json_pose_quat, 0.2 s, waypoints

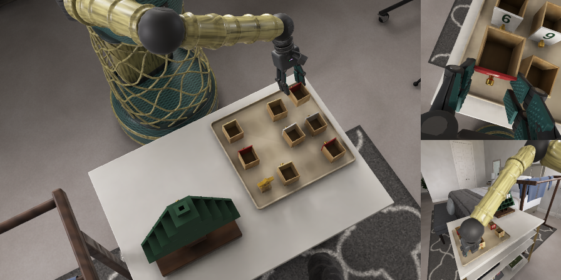R 664 209 77, 43 -6 -90, -13 -99 0, 53. Base. Camera 1206 -472 1491, -36 21 -91, 62 78 -6
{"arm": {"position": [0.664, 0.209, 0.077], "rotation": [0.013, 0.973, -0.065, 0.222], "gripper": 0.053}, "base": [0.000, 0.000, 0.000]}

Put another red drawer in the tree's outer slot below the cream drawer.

{"arm": {"position": [0.672, 0.134, 0.128], "rotation": [0.012, 0.973, -0.061, 0.222], "gripper": 0.049}, "base": [0.000, 0.000, 0.001]}
